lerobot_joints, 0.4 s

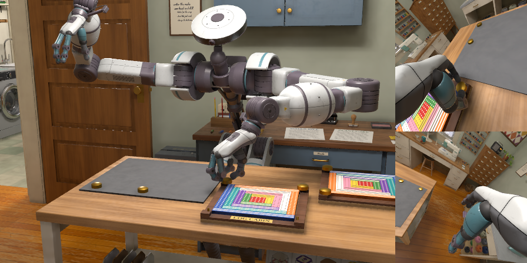R joints 130 70 -51 110 -96 103 -144, 630 -407 1259, 0 0 -100, 100 0 0, 119, tips 21 -14 152, 30 130 154, 6 130 155. L joints 120 67 -88 105 85 -52 6, 766 313 896, 1 0 -100, -84 55 -1, 14, tips 25 -33 133, 26 -81 135, 9 -55 79. Torso joints 334. Base. Camera 2043 883 1383, -86 -45 -23, -46 89 -1
{"right_j1.pos": 130.0, "right_j2.pos": 70.0, "right_j3.pos": -51.0, "right_j4.pos": 109.9, "right_j5.pos": -96.0, "right_j6.pos": 102.6, "right_j7.pos": -144.2, "right_grip.pos": 100, "right_thumb_x.pos": 21.3, "right_thumb_y.pos": -13.6, "right_thumb_z.pos": 151.9, "right_index_x.pos": 29.9, "right_index_y.pos": 129.6, "right_index_z.pos": 153.6, "right_middle_x.pos": 5.8, "right_middle_y.pos": 130.3, "right_middle_z.pos": 154.5, "left_j1.pos": 120.0, "left_j2.pos": 66.9, "left_j3.pos": -88.3, "left_j4.pos": 104.7, "left_j5.pos": 84.5, "left_j6.pos": -51.5, "left_j7.pos": 5.9, "left_grip.pos": 12, "left_thumb_x.pos": 24.7, "left_thumb_y.pos": -33.4, "left_thumb_z.pos": 133.4, "left_index_x.pos": 25.9, "left_index_y.pos": -80.7, "left_index_z.pos": 135.0, "left_middle_x.pos": 8.8, "left_middle_y.pos": -55.4, "left_middle_z.pos": 78.9, "t1.pos": 334.3, "forward.pos": 0.0, "left.pos": 0.0, "turn_left.pos": 0.0}

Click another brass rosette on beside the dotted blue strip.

{"right_j1.pos": 130.3, "right_j2.pos": 69.5, "right_j3.pos": -51.1, "right_j4.pos": 109.4, "right_j5.pos": -96.2, "right_j6.pos": 102.8, "right_j7.pos": -144.3, "right_grip.pos": 100, "right_thumb_x.pos": 21.2, "right_thumb_y.pos": -13.5, "right_thumb_z.pos": 151.9, "right_index_x.pos": 30.0, "right_index_y.pos": 129.5, "right_index_z.pos": 153.6, "right_middle_x.pos": 5.7, "right_middle_y.pos": 130.2, "right_middle_z.pos": 154.5, "left_j1.pos": 120.7, "left_j2.pos": 66.5, "left_j3.pos": -90.8, "left_j4.pos": 104.2, "left_j5.pos": 84.4, "left_j6.pos": -50.0, "left_j7.pos": 5.9, "left_grip.pos": 0, "left_thumb_x.pos": 25.5, "left_thumb_y.pos": -46.5, "left_thumb_z.pos": 128.7, "left_index_x.pos": 27.9, "left_index_y.pos": -67.1, "left_index_z.pos": 130.3, "left_middle_x.pos": 8.8, "left_middle_y.pos": -55.5, "left_middle_z.pos": 78.8, "t1.pos": 331.6, "forward.pos": 0.0, "left.pos": -0.1, "turn_left.pos": 0.0}
